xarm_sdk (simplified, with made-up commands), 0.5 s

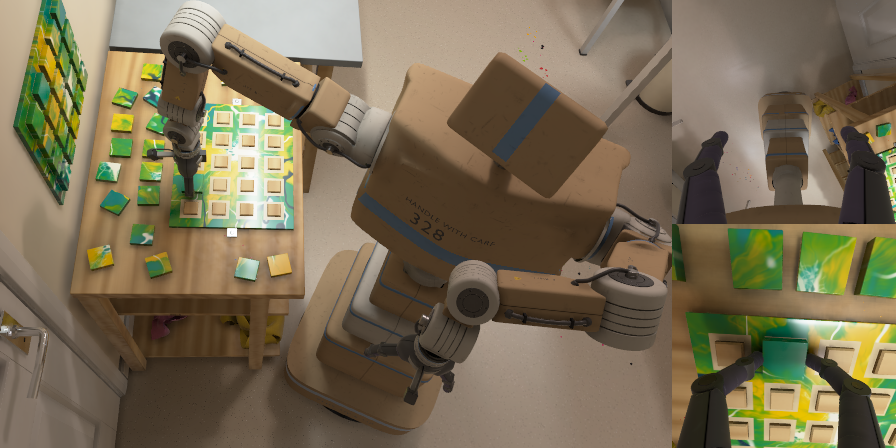R 56 -603 25, 0 0 -100, -90 -44 0, 45, tips 0 -31 146, 0 31 147. L 347 -2 295, 0 0 -100, 0 -100 0, 126, tips 0 75 146, 0 -74 147. Base. Camera 667 -162 1328, -45 -6 -89, -38 92 14
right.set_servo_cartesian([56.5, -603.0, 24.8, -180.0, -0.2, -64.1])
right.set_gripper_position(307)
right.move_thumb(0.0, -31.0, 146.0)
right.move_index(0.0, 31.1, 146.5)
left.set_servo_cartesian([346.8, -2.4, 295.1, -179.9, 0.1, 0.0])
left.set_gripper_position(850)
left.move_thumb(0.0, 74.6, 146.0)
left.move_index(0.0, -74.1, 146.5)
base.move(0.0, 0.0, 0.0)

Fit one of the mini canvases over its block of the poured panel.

right.set_servo_cartesian([56.6, -603.0, 25.1, -180.0, -0.2, -64.1])
right.set_gripper_position(373)
right.move_thumb(0.0, -35.6, 146.1)
right.move_index(0.0, 36.3, 146.5)
left.set_servo_cartesian([346.7, -2.4, 295.2, -179.9, 0.1, 0.0])
